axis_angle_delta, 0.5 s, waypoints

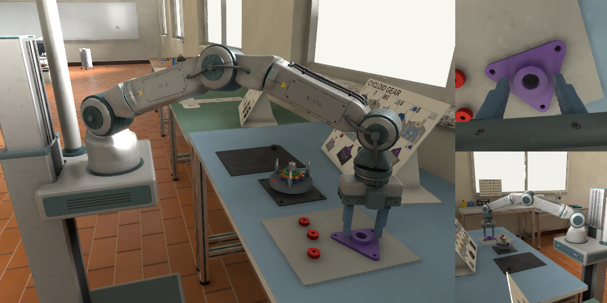R 577 -466 35, 0 0 -100, 94 -34 0, 54. Base. Camera 150 -956 441, 24 90 -36, 96 -26 -1

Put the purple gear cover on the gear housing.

position: 0.0 0.0 -0.9; rotation: -0.72 -0.69 0.01 0.1
base: 0.0 0.0 0.0
